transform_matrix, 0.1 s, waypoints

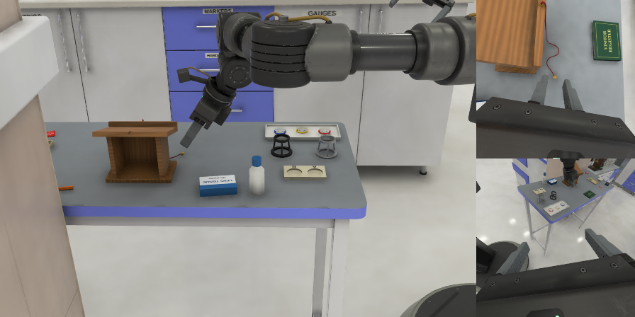R 450 -103 233, 5 85 -53, 92 17 36, 110. L 586 548 46, 44 33 -84, 60 -80 0, 30. Camera -315 1193 580, 66 -58 -47, -67 -74 -2
right matrix: -0.397 0.916 0.054 0.450 0.502 0.167 0.849 -0.103 0.769 0.364 -0.526 0.233; gripper: 0.110
left matrix: 0.672 0.595 0.441 0.586 0.498 -0.804 0.326 0.548 0.548 0.000 -0.836 0.046; gripper: 0.030

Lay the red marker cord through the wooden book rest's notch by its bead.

right matrix: -0.397 0.916 0.054 0.451 0.502 0.167 0.849 -0.103 0.769 0.364 -0.526 0.233
left matrix: 0.672 0.586 0.453 0.592 0.491 -0.810 0.320 0.552 0.555 0.007 -0.832 0.037
